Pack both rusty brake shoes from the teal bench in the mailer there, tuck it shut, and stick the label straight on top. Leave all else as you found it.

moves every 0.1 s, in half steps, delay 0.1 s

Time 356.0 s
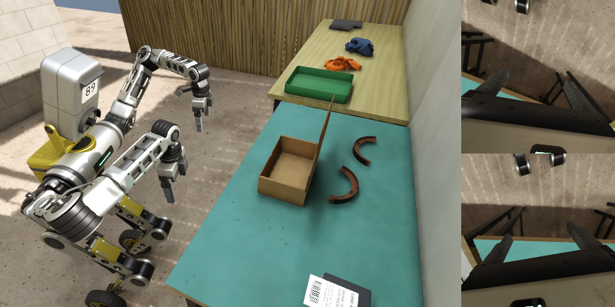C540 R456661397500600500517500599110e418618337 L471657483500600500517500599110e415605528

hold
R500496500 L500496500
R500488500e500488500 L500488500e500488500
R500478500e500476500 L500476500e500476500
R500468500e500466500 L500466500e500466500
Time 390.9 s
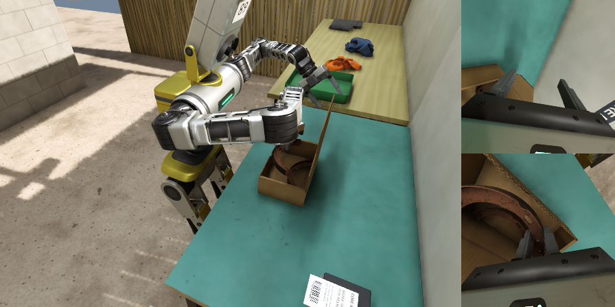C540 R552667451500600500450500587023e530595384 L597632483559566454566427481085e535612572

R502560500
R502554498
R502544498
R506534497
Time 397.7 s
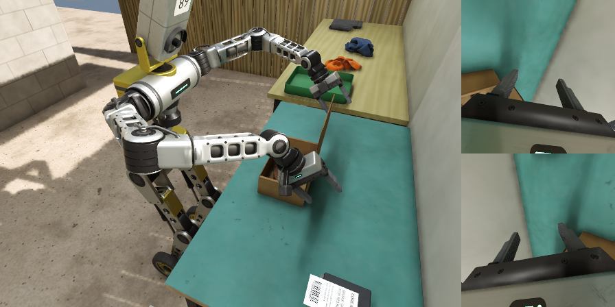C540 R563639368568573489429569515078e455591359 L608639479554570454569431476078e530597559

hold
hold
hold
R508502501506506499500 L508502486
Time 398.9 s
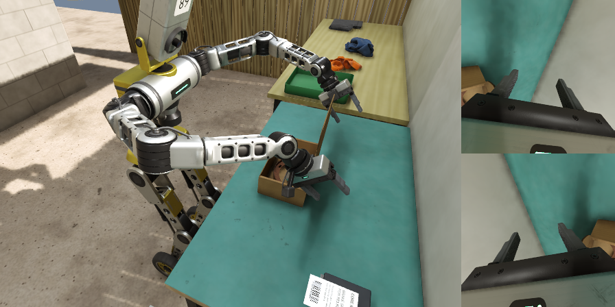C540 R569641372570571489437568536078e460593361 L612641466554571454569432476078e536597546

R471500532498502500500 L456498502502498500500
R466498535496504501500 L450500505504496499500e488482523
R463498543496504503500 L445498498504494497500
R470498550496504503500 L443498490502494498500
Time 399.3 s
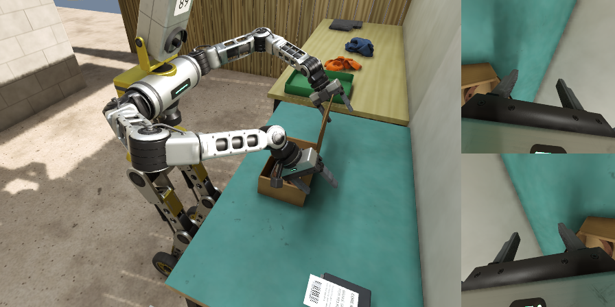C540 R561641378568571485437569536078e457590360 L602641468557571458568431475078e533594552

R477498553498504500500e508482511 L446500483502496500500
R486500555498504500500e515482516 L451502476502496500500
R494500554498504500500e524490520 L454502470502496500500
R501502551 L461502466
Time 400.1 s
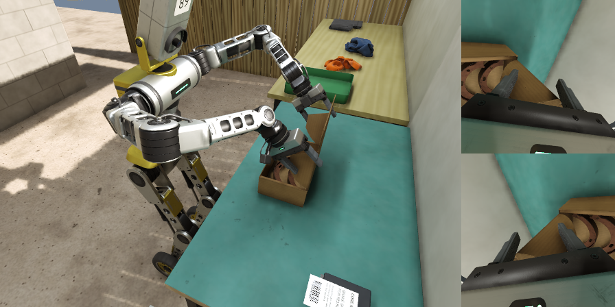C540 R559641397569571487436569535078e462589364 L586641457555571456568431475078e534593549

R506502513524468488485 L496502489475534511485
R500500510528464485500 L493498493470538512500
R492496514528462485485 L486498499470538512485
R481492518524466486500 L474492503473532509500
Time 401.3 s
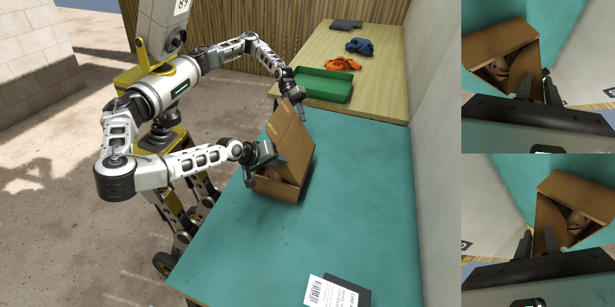C540 R539649409576555535437576516021e439604350 L564649465523556420553424463021e521606573

R479558516474482490500 L472558505508518474500
R486550511478484492500 L480550502508516478500
R491540508483488495500e507510503 L486538501507514484500
R497524507489492498500 L491524497504508491500
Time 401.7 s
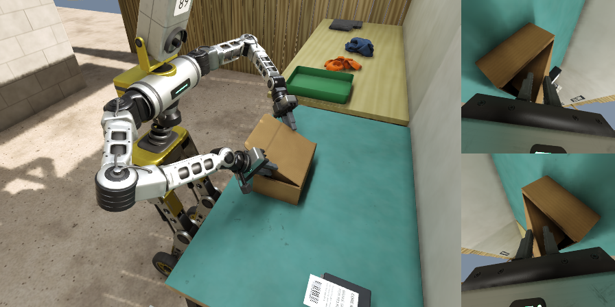C540 R535658411576555535442581496021e438609349 L560658466523556420535419454021e520609574

hold
R503506504
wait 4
R500500500500500500500 L500500500500500500500
hold
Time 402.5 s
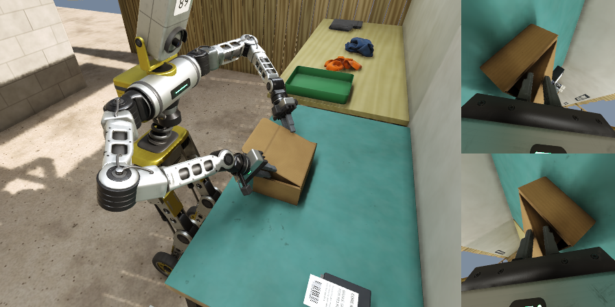C540 R535659412575556535442582494021e438609349 L560659466524556420533418453021e520609574

hold
hold
hold
R497484494500500500509 L501484506500500500509
R492464487498500502539 L502468512500500502539
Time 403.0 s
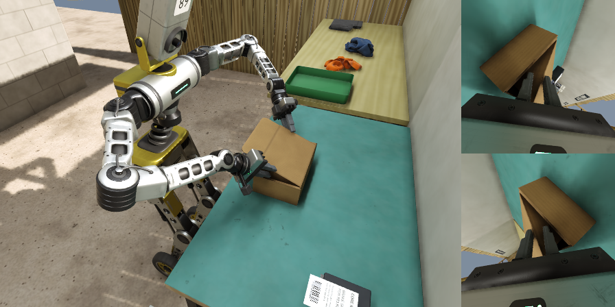C540 R534659412575556535442582494021e438608349 L560659466524556420533418453021e520609574

R486446480492498503500 L504458520501498504500
R484438477485494505500e478430502 L510458521501492508500
R482434469474488511500 L524468522502478514500
R481430465462480515500 L536482520502464520500
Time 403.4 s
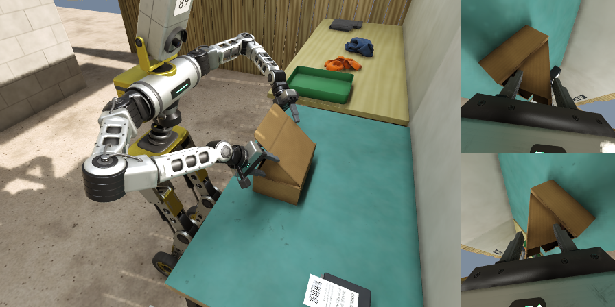C540 R531647407572561532440579485060e433593350 L562650470525557422540420454060e517607577

R481428465453472521500 L549498513500452524500
R484432466449466523540 L558508508501442528500
R487440472455468522540 L564514507497434531500
R490452477467474518540 L564514507495432527540
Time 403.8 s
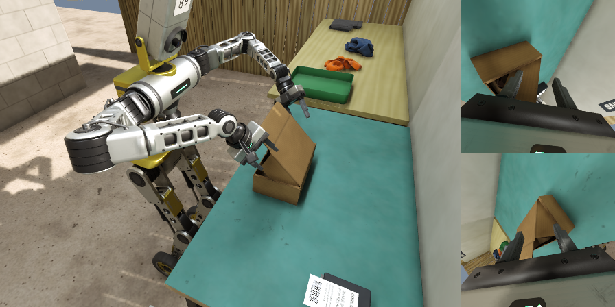C540 R527631399556580521437558448079e434581354 L573650473541565436568431475060e521606572

R494474487482486511516 L560514507492432524540e535494457
L556512506491436520534e533494457
L548510506490446514500e527496460
L538510505492456510500e521504470
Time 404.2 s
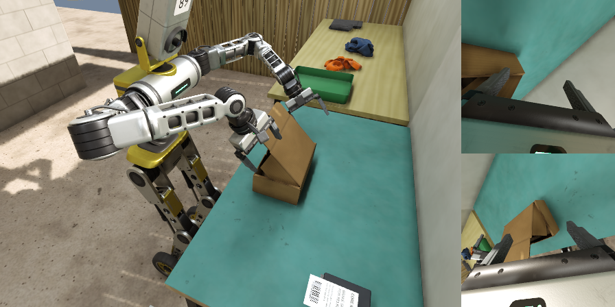C540 R526626397548586516439546436110e435578355 L586653475557570456581444516110e528605564

L521504504495474505500e511506484
L506502501498492502500e503498495
R500500500
hold
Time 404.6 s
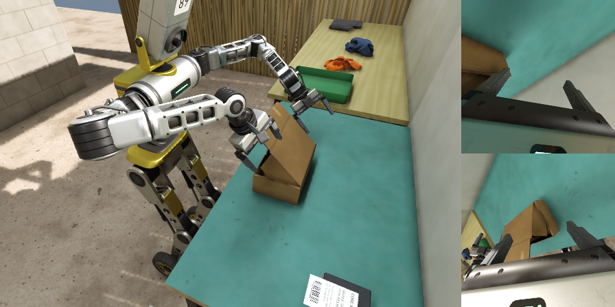C540 R526627397548586516439546436110e435578355 L590654475561571464580448531110e530605561

hold
hold
L503504481497484507500
R501500506498498500500 L505512462497466515500
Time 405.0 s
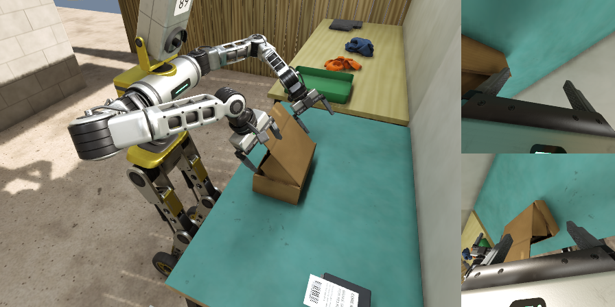C540 R526626397548586516439546436110e435578355 L591654474561572466579450535110e531605559

R509500529491492504500 L508518446496454521500
R519496560479488510500 L509520437494446523500
R528492588472482513500 L508522433494444525500
R531492604468478516500e600444592 L506522430494442525500
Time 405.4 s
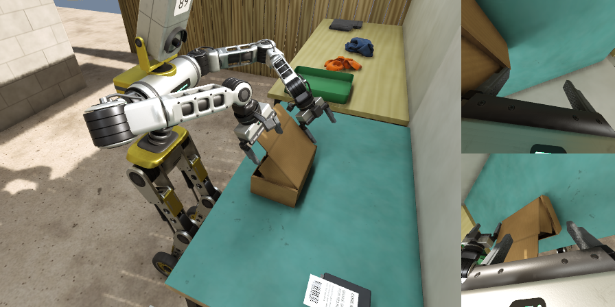C540 R530625409542591508443533425110e448571364 L593658461557581486567465566110e540605537

R532494608467476520500e601450610 L504520430494442523500
R527496607469476520500 L500518435496446523500
R512508598475480519500 L488518447498458523500
R494526578482484515500 L472516456502470520500
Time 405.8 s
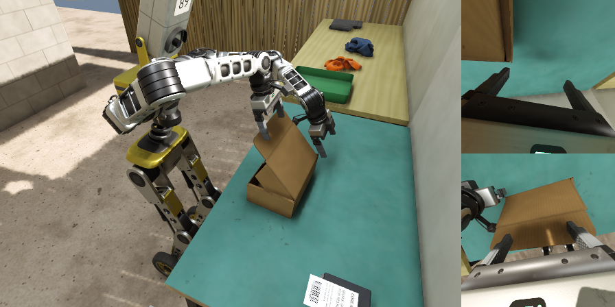C540 R535625432527596492454505412110e468564387 L592663447543590503542477588110e540608511

R472550558492490512500 L459512467505482517500
R454572539500496510500 L453510476507490517500e491500461
R450586525503498508500 L456506484505494515500e495496472
R457590520503500506500 L463506488502496514500
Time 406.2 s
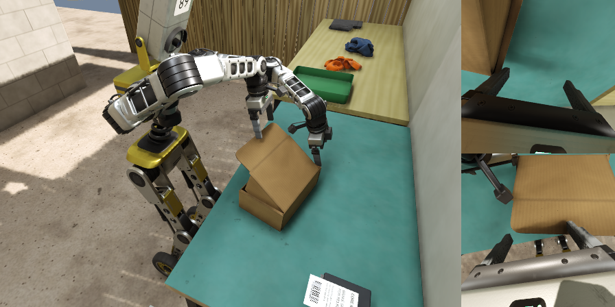C540 R527640441520597490458499409110e473566392 L583665441530595511535479591110e538608502

R464594517 L468506490502498512500
R472592513 L476506492502496510500
R481582507 L483510497495492507500
R489570504502500500500 L488512502491490506500
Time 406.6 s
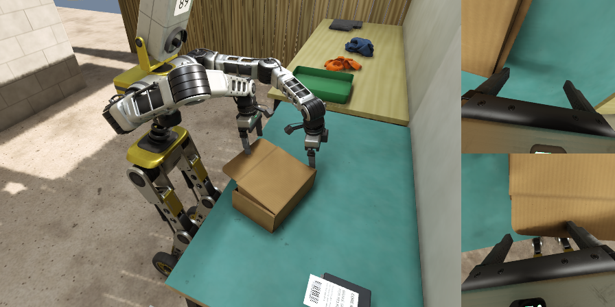C540 R521659444519598490458499409110e478572394 L578666440523597511533482593110e538609501

R492562503 L495508505491492504500
R494560503e519522515 L498504502494496503500
R492556503 L500502502498498500500
R491556504
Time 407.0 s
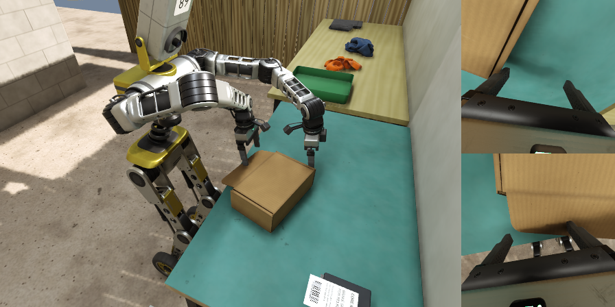C540 R519672445519598490458499409110e482577397 L577667440520598507529487595110e539610503

R489554504
R491546504
R494540503
R500532500
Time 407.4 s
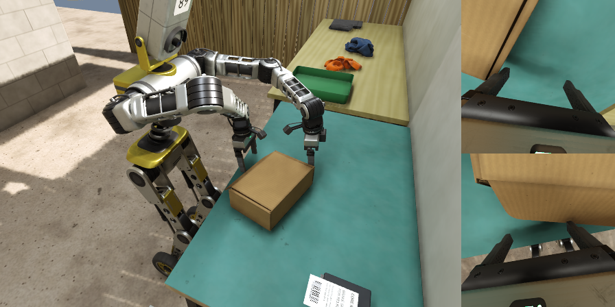C540 R517681446519598489458498409110e485582400 L577667440520598507529487595110e539610503

R504516497 L502498498504504499500
R508492497 L504496497510508498500
R506462497 L505492495511510496500
R506444497 L505492495511512496500
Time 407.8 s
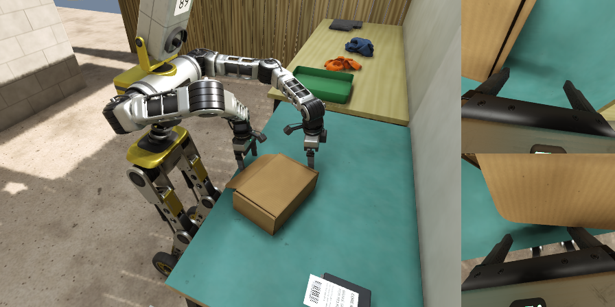C540 R518679446519598491458500409110e485581398 L577666440522597511533482592110e538609500

R509436496 L504496497508508497500
R513438496
R523448490
R534462484 L500500500
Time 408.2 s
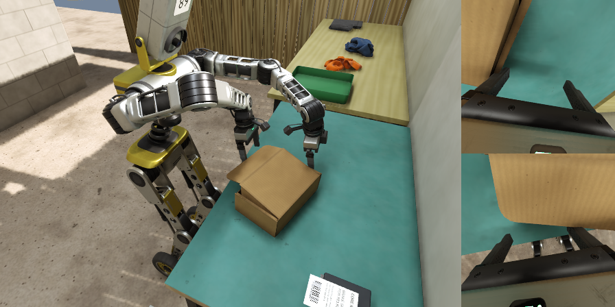C540 R521666444519598491457500410110e481575395 L578666440524596514536478591110e537609499

R543480480
R547496479500498502500
R543502480503498508500
R534506484506498511500
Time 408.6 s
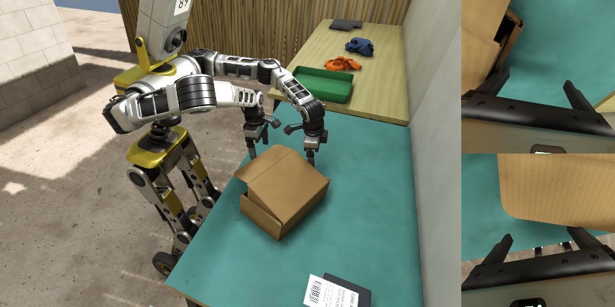C540 R529664440515598492457499410110e481578393 L578666440524596514536478591110e537609499

R521514490505498507500
R511520496
R504518499
R502514500
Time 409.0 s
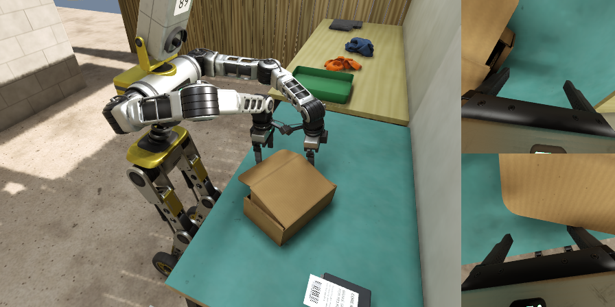C540 R532667439512599494457500410110e483582392 L578666440524596514536478591110e537609499

hold
hold
hold
R502488500 L507506495491510504500
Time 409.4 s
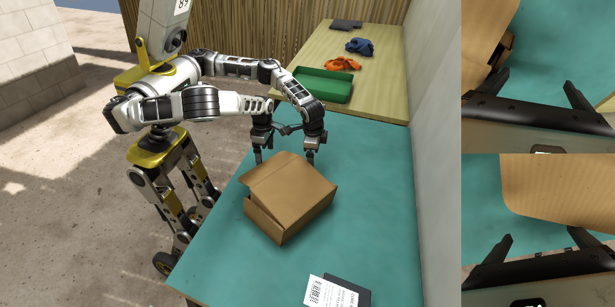C540 R532668439512599494458500409110e483583392 L578666440524596514536478591110e537609499

R502472500e492480503 L515514491479522506500
R500460498e488474500 L518520489473530507500
R491458497 L520522486469536510500
R473464495500500500500 L520522484465538510500
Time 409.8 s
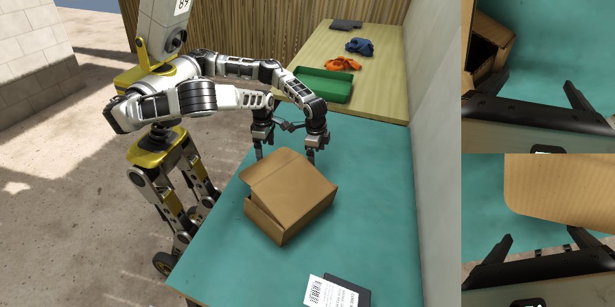C540 R531660439513599494458500409110e480578392 L581670437518598490556498583110e539613507

R450474491500502500500 L520520486465536510500
R429486476500506498500 L516516489471532509500
R414500461500510498500 L512514490477526506500
R406510444500512498500 L507508495486514502500
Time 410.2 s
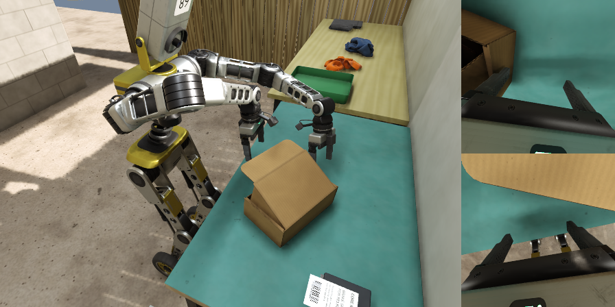C540 R517656433514599493454501411110e471571384 L585674434506594465574519565110e540620512

R408516431501512496500
R415518422501512496500
R420520417500512498500
R431524411500512498500e411544412
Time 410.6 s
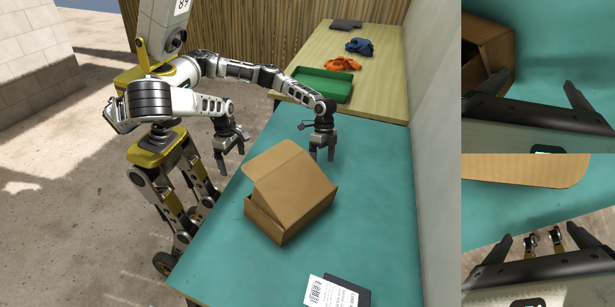C540 R497660417516598493446503416110e454570369 L585674434505593463575521563110e539620512

R442526405501510496500e392586400
R457528396501510496500e378608408
R474526391501512494500e375606437
R498528387501514492500e390580465
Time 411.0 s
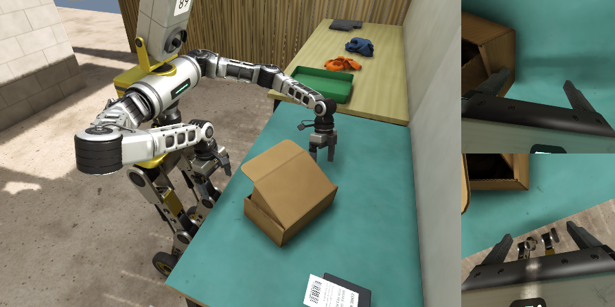C540 R488666395520598493439507421110e428591350 L585674434505593463575521563110e539620512

R520528389500516490500e424560485
R545528400500518488500e464542492
R564524413501522484500e495524497
R571518432503522481500e516508499
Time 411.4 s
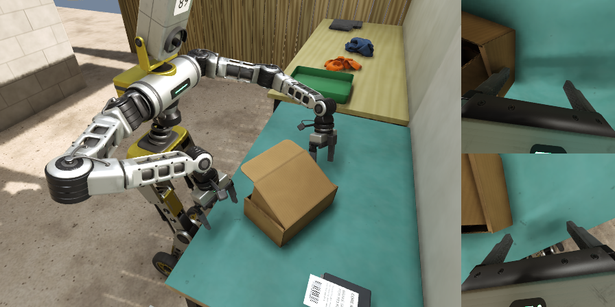C540 R496672372528595491430514430110e418601347 L585674434505593463575521563110e539620512

R565512456503518483500
R541506478500512490500
R515500495499504496500
hold
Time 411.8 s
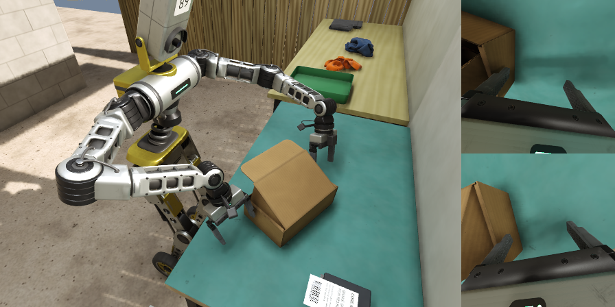C540 R505674366535593489425520437110e422601347 L585674434505593463575521563110e539620512

hold
hold
R505500505 L495500495
R508500509500502500500 L490500488500502502500
R510500508 L489500486
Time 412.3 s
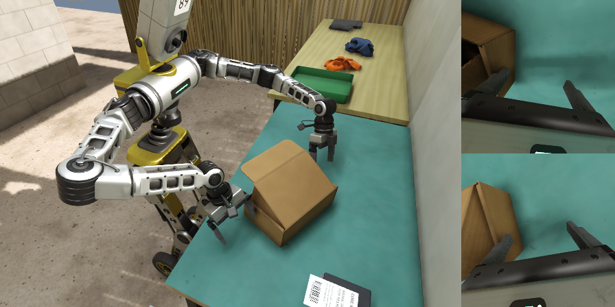C540 R506674367535593489425520437110e423601347 L585674433505593463575521563110e539620511

R510500508 L490500490
R508500511500498500500 L491500506500498500500
R509500515500494500500 L492500522500496500500e504494534
R514500522500490500500 L487500539500492500500
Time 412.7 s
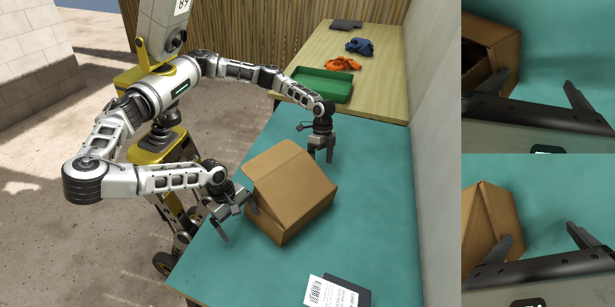C540 R507674368535593489425520437110e426600348 L583674433505593464574521564109e540620514

R519500529502486500500 L483500554500488500500
R523500537502484500500 L480500567498484500500
R526498542500480498500 L475500578498482502500
R528498544500480498500 L472500582500482502500
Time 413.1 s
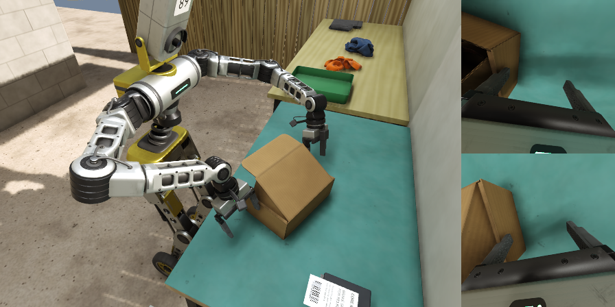C540 R511674374535593492432520429110e431600348 L580674446510593465567520571109e540620532

R531498545502480498500 L472498580500482502500
R531498547502480498500e541490511 L472498580498482502500
R531496549502478500500 L472498580498482500500
R531496547502478500500 L471498576498482500500e469486577
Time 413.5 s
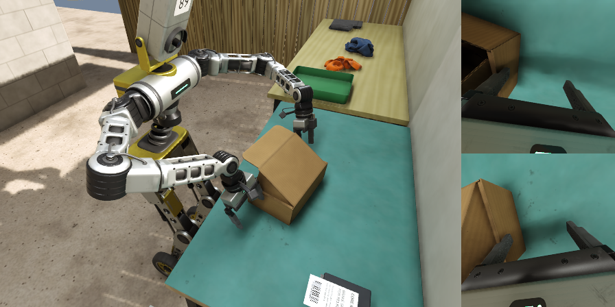C540 R517674384536593498443520420110e440599351 L574674465514593467556520580109e535619551

R533496545502480498500 L472498572498482502500
R530496543502484498500 L475498563498484502500
R525498538502486498500 L477498555500486500500
R518498529502488498500 L483498540500490500500
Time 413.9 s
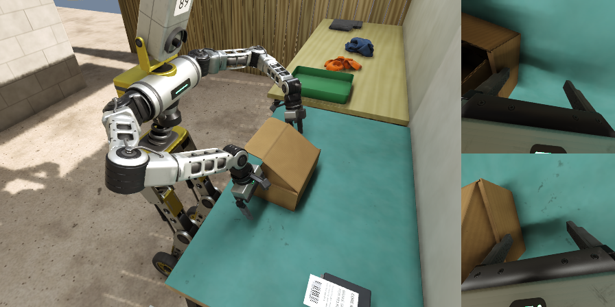C540 R523674392535593502454520413110e448599353 L569674480519593469545520587109e527617564

R511496518502492498500 L489498526498494500500
R505494505 L501498518498496502500
R497488492 L517496515
R485474484 L541492513502500500500
